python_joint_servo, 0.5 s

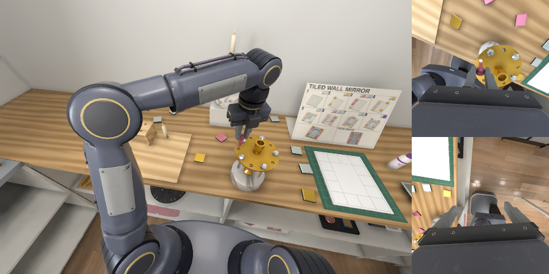R joints -3 -32 -27 87 -35 110 41, 117 -485 1192, 0 0 -100, -98 -21 0, 110. L joints -34 35 20 72 -23 92 75, 396 -63 1128, 0 0 -100, 34 -94 0, 19. Torso joints 493. Base. Head 8 49. Camera 48 9 1504, 65 9 -75, 14 -99 0
right.servo_j([-0.052, -0.558, -0.465, 1.527, -0.609, 1.918, 0.721])
right.gripper.move(0.110)
left.servo_j([-0.601, 0.604, 0.349, 1.258, -0.405, 1.601, 1.315])
left.gripper.move(0.019)
torso.move(0.493)
base.move(0.000, 0.000, 0.000)
head.move(0.141, 0.855)

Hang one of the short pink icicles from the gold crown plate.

left.servo_j([-0.593, 0.605, 0.345, 1.296, -0.406, 1.562, 1.321])
left.gripper.move(0.015)
